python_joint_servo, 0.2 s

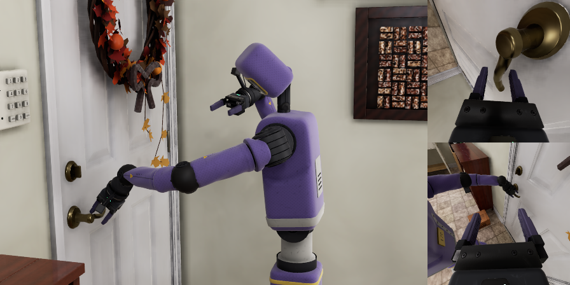R joints 35 62 23 137 -63 71 -6, 271 -134 1203, 45 85 -27, 89 -44 12, 68. L joints 74 30 -72 60 57 -47 -60, 574 157 913, 64 -14 -75, 76 0 65, 38. Torso joints 361. Camera -318 1790 1446, 30 -94 -17, -95 -30 -2
right.servo_j([0.617, 1.076, 0.407, 2.387, -1.105, 1.242, -0.105])
right.gripper.move(0.068)
left.servo_j([1.288, 0.527, -1.262, 1.044, 1.002, -0.824, -1.046])
left.gripper.move(0.038)
torso.move(0.361)

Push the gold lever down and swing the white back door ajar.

left.servo_j([1.288, 0.492, -1.262, 0.977, 1.012, -0.800, -1.081])
left.gripper.move(0.034)
